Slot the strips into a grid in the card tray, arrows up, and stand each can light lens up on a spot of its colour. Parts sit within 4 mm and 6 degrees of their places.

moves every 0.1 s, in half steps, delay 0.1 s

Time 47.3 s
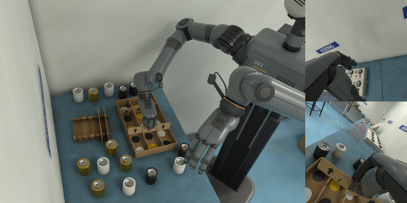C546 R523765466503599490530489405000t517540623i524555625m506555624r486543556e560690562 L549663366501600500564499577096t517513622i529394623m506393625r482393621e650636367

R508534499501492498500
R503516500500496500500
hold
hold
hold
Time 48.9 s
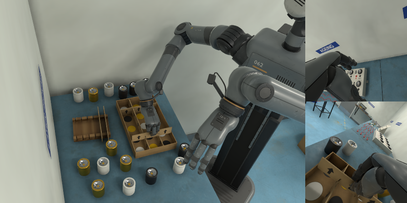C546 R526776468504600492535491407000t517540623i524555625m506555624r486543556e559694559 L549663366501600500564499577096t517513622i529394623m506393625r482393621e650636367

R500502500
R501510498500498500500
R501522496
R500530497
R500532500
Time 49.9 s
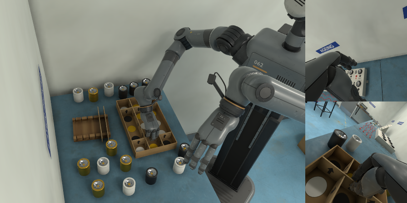C546 R527785467504600492536491407000t517540623i524555625m506554624r486543556e560699556 L549663366501600500564499577096t517513622i529394623m506393625r482393621e650636367

hold
Rt502510497i499493498m500495498
Rt501504499i500498499m500498499
Rt500499500i500501500m500501500
Rt500499500i500502500m500502500
Rt500498500i500502500m500502500
Rt500498500i500502500m500502500
Rt500495500i500504500m500504500r500499502
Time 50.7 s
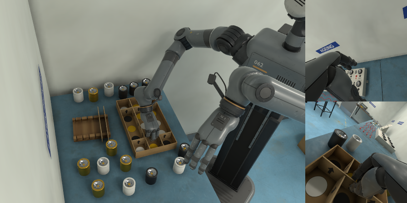C546 R527785467504600492536491407003t517538624i524557625m506557624r486543556e560700556 L549663366501600500564499577096t517513622i529394623m506393625r482393621e650636367

Rr500499505
Rr500497506
Rt500498500r500498506
R500496500r500499505
R500476500r500501504
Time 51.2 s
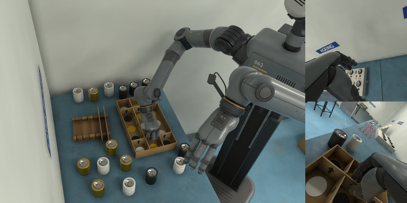C546 R527785467504600492536491407011t517533624i525561625m506560624r487540563e560699556 L549663366501600500564499577096t517513622i529394623m506393625r482393621e650636367

R500452500
R498432503500510500500r500500502
R492424504500520500500
R479440507500528500500
R464464510500536500500
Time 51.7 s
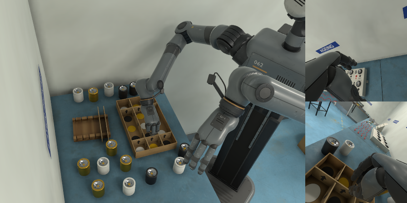C546 R526771467503600492529492405011t517533624i525561625m506560624r487540567e560692561 L549663366501600500564499577096t517513622i529394623m506393625r482393621e650636367

R455484513500538500500e509484512
R450494515502538501500
R450500515502538501500
R452502513500538500500
R452504513500538500500
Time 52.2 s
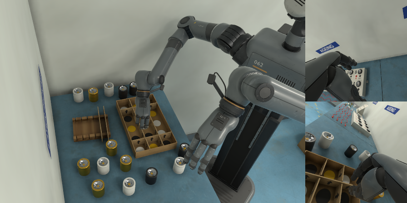C546 R512767471500600493491493401011t517533624i525561625m506560624r487540567e563689564 L549663366501600500564499577096t517513622i529394623m506393625r482393621e650636367

R450504515502538501500
R450504515502538501500
R450504515500538500500
R453506514500538500500
R453506514502538501500
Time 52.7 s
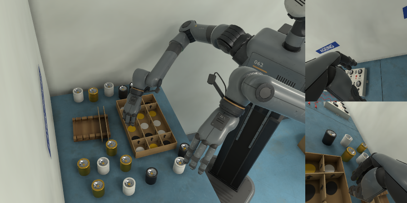C546 R499768475498600494457494410011t517533624i525561625m506560624r487540567e567696562 L549663366501600500564499577096t517513622i529394623m506393625r482393621e650636367

R453504514503538500500
R452504513501540498500
R452504513500538500500
R452506513502538501500
R450506515502538501500
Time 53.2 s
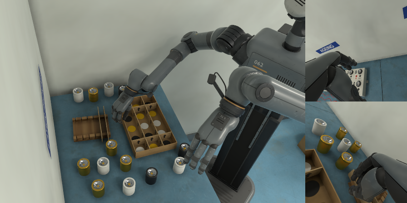C546 R485769479497600496428495431011t517533624i525561625m506560624r487540567e570709555 L549663366501600500564499577096t517513622i529394623m506393625r482393621e650636367

R452504513500538500500
R452504513501538498500
R452504513501538498500
R450504515502538501500
R446506516502536501500
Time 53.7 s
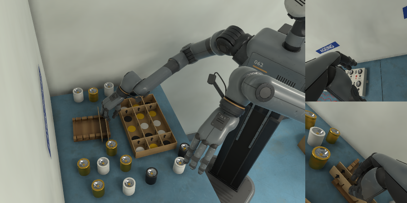C546 R472770482497600498408497461011t517533624i525561625m506560624r487540567e568718544 L549663366501600500564499577096t517513622i529394623m506393625r482393621e650636367

R448506515500526500500
R456502511500514500500
R474500507
hold
hold
